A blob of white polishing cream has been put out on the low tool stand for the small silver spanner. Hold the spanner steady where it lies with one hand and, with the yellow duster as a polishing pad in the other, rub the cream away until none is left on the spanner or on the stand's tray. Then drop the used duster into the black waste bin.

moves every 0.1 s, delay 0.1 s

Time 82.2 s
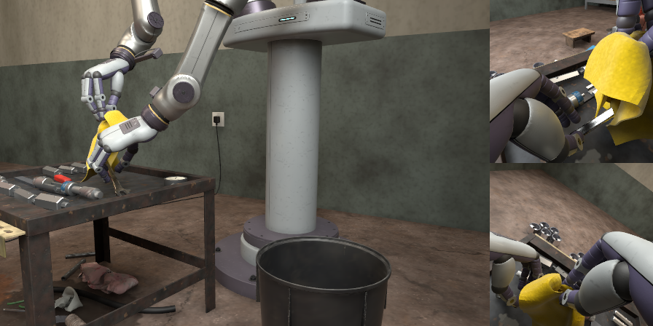C509 R416507487501599483447486417000t517544637i523561640m506559640r488549632 L424537473468584543580500560018t517463635i524430637m505426637r486425634

L495497507
hold
hold
hold
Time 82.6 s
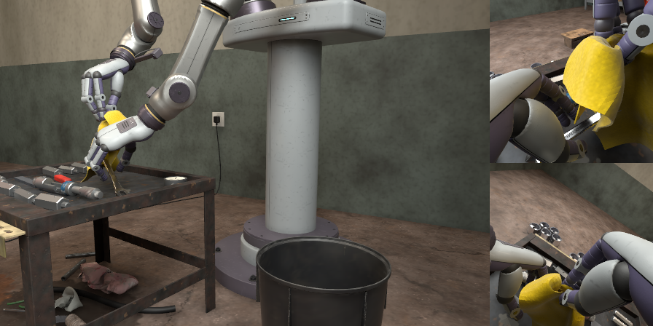C509 R416507487501599483447486417000t517544637i523561640m505559640r488549632 L422537476468584543580500560028t516471637i524426638m506426638r486425634

L499500501
L498501502t501496500i500503500m500503500r500503500
Lt501494500i500505500m500505500r500505500
L500500501t500494500i499505500m500505500r500505500
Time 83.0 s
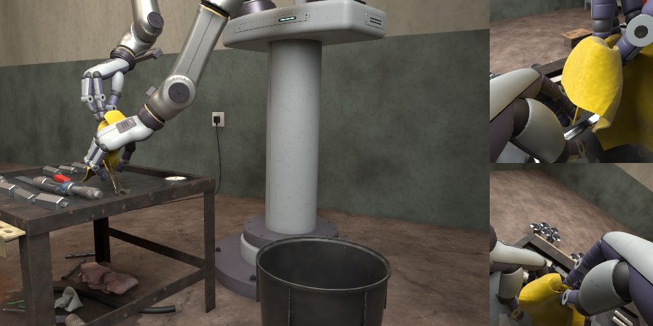C509 R416507487501599483447486417000t517544637i523561640m506559640r488549632 L421537476468584543580500560025t516469637i524428638m505427638r486427634

Lt500495500i499505500m500505500r500505500
Lt500495500i499505500m500505500r500505500
Lt500495500i499506500m500505500r500505500
Lt500495500i499506500m500505500r500505500
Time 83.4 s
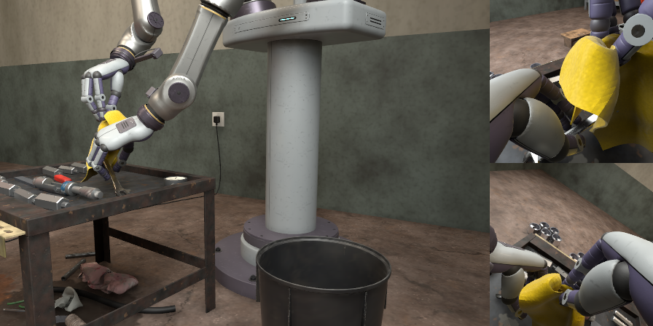C509 R416507487501599483447486417000t517544637i523561640m505559640r488549632 L421537477468584543580500560012t517463637i524434638m505434638r487434634

Lt500493498i500504499m500502499r501506500
Lt502479492i499510495m500505497
Lt504467485i499517492m500508495r500505498
Lt504465483i498521491m500510495r500506497
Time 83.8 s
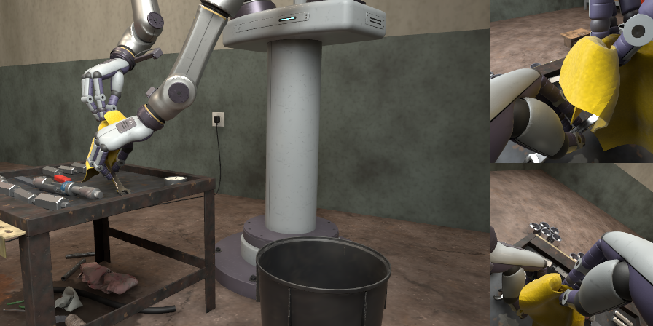C509 R416507487501599483447486417000t517544637i523561640m505559640r488549632 L421537477468584543580500560001t518455635i523438637m505438637r487439634

Lt502481490i499514494m500506497
Lt503482490i499516493
Lt500510505i500499501m500497503r500498502
Lt500507505i500502501m500500503r500500502
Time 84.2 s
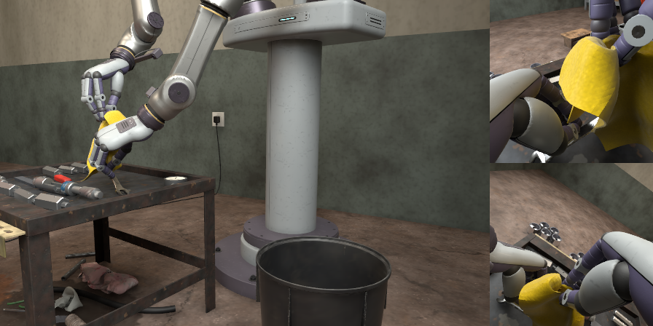C509 R416507487501599483447486417000t517544637i523561640m505559640r488549632 L421537477468584543580500560000t517448632i523439637m506441635r488444632

Lt500504504
Lt500500501i500504500m500504501
Lt501490497i500506498m500503499
Lt501488495i499507497m500503498r500503500
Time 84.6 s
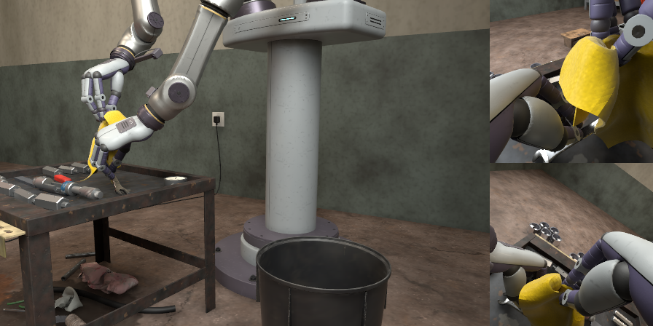C509 R416507487501599483447486417000t517544637i523561640m506559640r488549632 L421537477468584543580500560000t517454637i523441638m506442638r488444634

Lt500492498i500504499m500502499
Lt501494498i500505499r500499500
Lt501493498m500502499
Lt501492497i500506498
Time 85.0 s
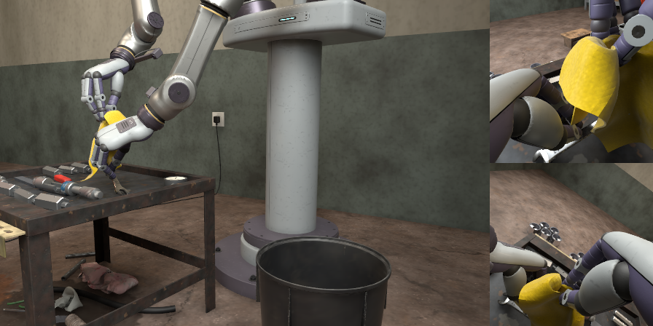C509 R416507487501599483447486417000t517544637i523561640m506559640r488549632 L421537477468584543580500560000t516452637i523441638m505443638r488445634

hold
Lt501490497i499507497m500503499
Lt501488496i499508497
hold
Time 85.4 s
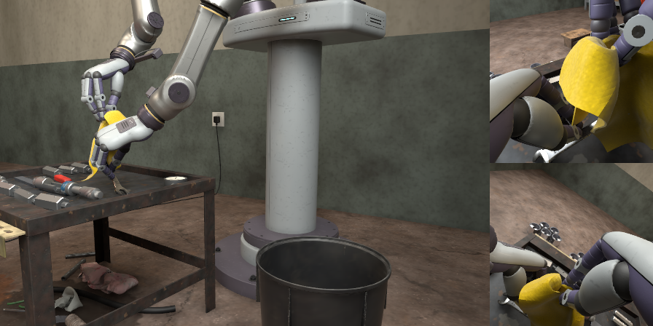C509 R416507487501599483447486417000t517544637i523561640m506559640r488549632 L421537477468584543580500560000t516451637i523442638m505443638r488444634

Lt502489496
Lm500504498
Lt502488495
Li499509496
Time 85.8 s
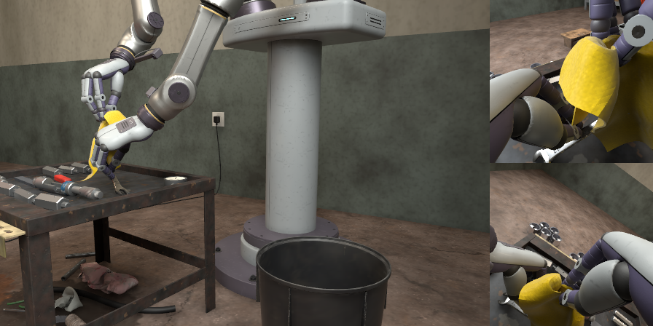C509 R416507487501599483447486417000t517544637i523561640m506559640r488549632 L421537477468584543580500560000t516451637i523441638m506443638r488444634

Lt502489495i499508496m500503498r500499500
Lt501499499i500500499m500496500r499493501
Lt500514501i501488501m500493499r499490500
Lt500520501i501488501m500487501r499485500
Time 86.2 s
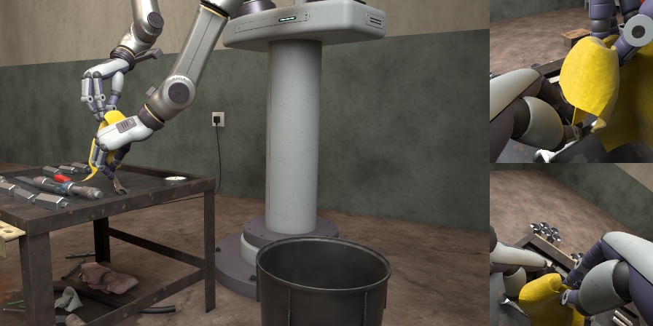C509 R416507487501599483447486417000t517544637i523561640m506559640r488549632 L421537477468584543580500560000t516452636i523440638m505441637r487439634

Lt500520501i501487500m500486501
Lt500511500r499492500
Lt500503500
Li500499500
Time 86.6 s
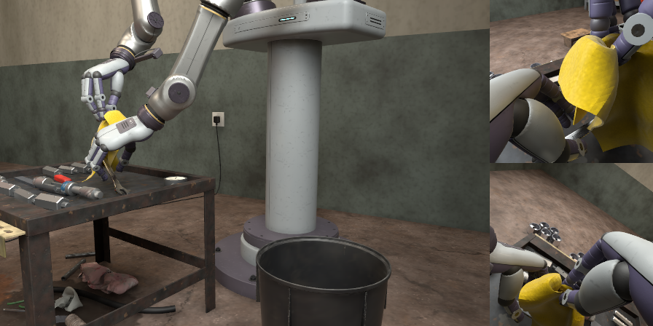C509 R416507487501599483447486417000t517544637i523561640m506559640r488549632 L421537477468584543580500560030t516472637i525426638m506426638r486426634

hold
hold
hold
L502499500
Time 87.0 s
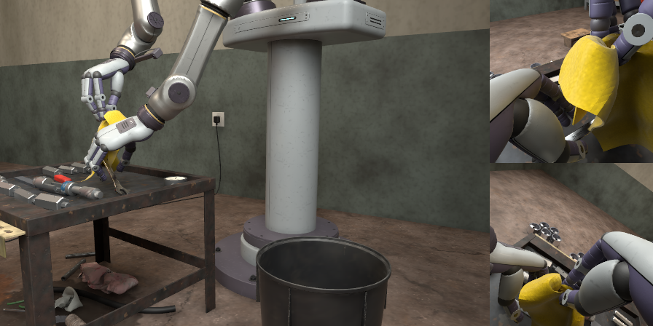C509 R416507487501599483447486417000t517544637i523561640m505559640r488549632 L421537477468584543580500560030t516472637i525425638m505425638r486425634

L503500501
L501503502
L499506503
L498507503
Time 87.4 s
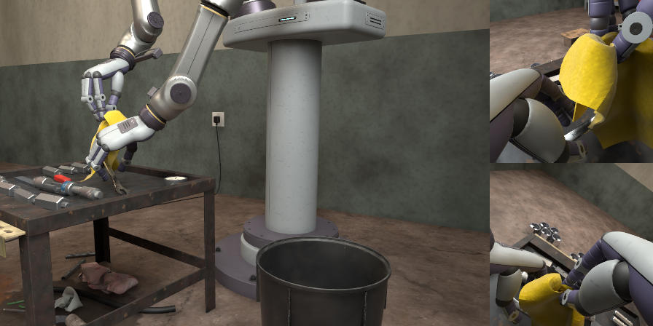C509 R416507487501599483447486417000t517544637i523561640m506559640r488549632 L422537477468584543580500560030t516472637i525425638m505425638r486425634

L498506502
hold
hold
L500500500
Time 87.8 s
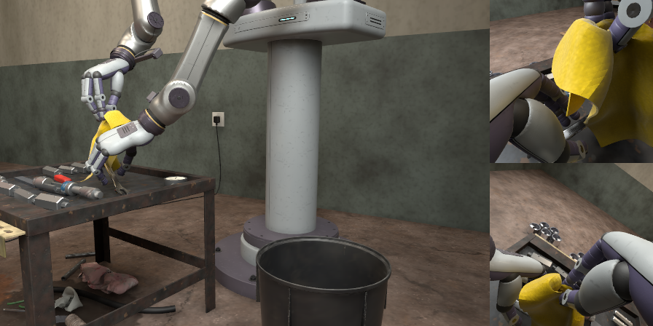C509 R416507487501599483447486417000t517544637i523561640m506559640r488549632 L421539478468584543580500560030t516472637i525425638m505425638r486425634

hold
Lt500494500i499505500m500505500r500505500
Li499506500m500506500
Lt500494500i499506500m500506500r500505500
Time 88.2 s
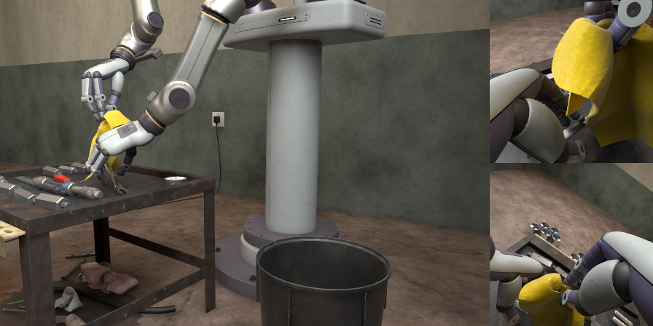C509 R416507487501599483447486417000t517544637i523561640m506559640r488549632 L421539478468584543580500560024t516469637i524428638m506428638r486427634

Lt500495500i499506500m500506500r500505500
Lt500495500i499506500m500506500r500505500
Lt500495500i499506500m500506500r500506500
Lt500495500i499506500m500506500r500506500
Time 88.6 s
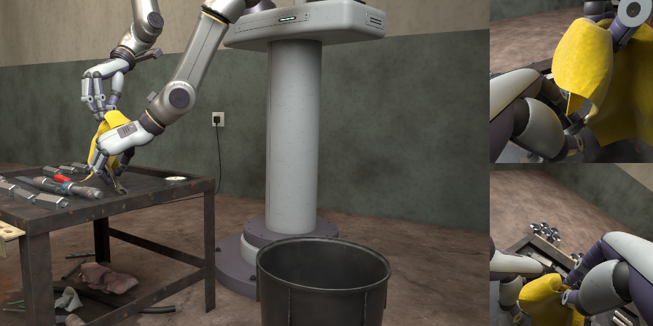C509 R416507487501599483447486417000t517544637i523561640m506559640r488549632 L421539478468584543580500560010t517462637i524436638m505436638r487434634

Lt500499500i500502500m500506500r500506500
Lt500497499i500503499m500501499r501507500
Lt501492497i500505498m500501499r501506500
Lt501487496i499507497m500501498
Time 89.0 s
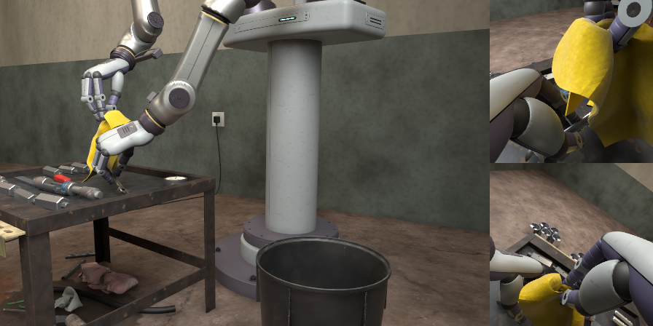C509 R416507487501599483447486417000t517544637i523561640m506559640r488549632 L421539478468584543580500560004t517461637i523439638m505441638r488442634

Lt501487495i499508497m500503498
Lt500491497
Lr500503498
Lr500504498
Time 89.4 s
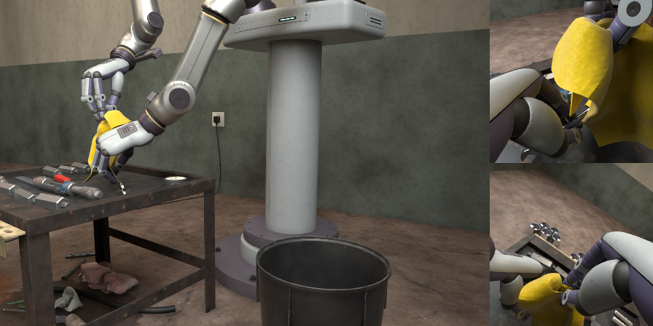C509 R416507487501599483447486417000t517544637i523561640m506559640r488549632 L421539478468584543580500560000t517454635i523442637m505443636r488444634

hold
Lr500502499
Li500506498
hold
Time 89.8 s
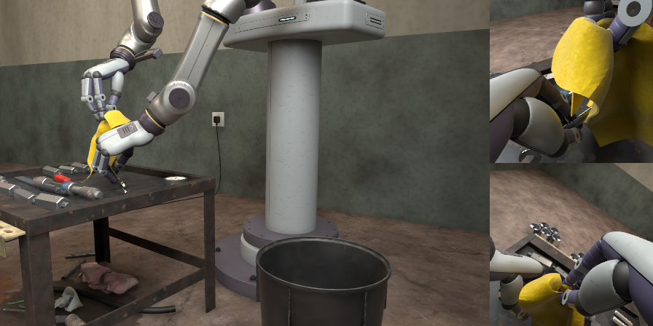C509 R416507487501599483447486417000t517544637i523561640m505559640r488549632 L421539478468584543580500560000t517454635i523442637m505443636r488446633

hold
hold
hold
hold
